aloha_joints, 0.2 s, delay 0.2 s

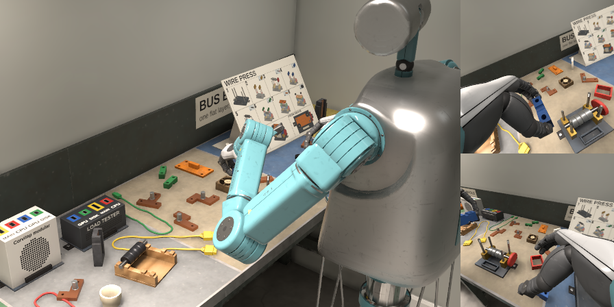R joints -21 54 11 128 68 -50 32, 362 -270 182, 0 58 -82, 100 1 0, 76, tips 15 1 124, 24 92 125, 7 93 126. L joints 35 23 -48 122 21 -86 66, 433 30 200, 0 -38 -93, -100 1 0, 54, tips 14 -12 124, 24 -81 125, 7 -81 125. Torso joints 431. Base. Camera -460 1243 1002, 55 -71 -44, -79 -61 1
[0.615, 0.395, -0.831, 2.121, 0.365, -1.495, 1.157, 0.56, 0.014, -0.012, 0.124, 0.024, -0.081, 0.125, 0.007, -0.081, 0.125, -0.362, 0.946, 0.193, 2.230, 1.181, -0.867, 0.559, 0.80, 0.015, 0.001, 0.124, 0.024, 0.092, 0.125, 0.007, 0.093, 0.126, 0.431, 0.000, 0.000, 0.000]

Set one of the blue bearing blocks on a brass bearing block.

[0.562, 0.371, -0.878, 2.062, 0.281, -1.426, 1.169, 0.41, 0.017, -0.039, 0.119, 0.023, -0.067, 0.123, 0.006, -0.068, 0.122, -0.362, 0.946, 0.193, 2.231, 1.181, -0.868, 0.559, 0.80, 0.015, 0.001, 0.124, 0.024, 0.093, 0.125, 0.007, 0.092, 0.126, 0.431, 0.000, 0.000, 0.000]
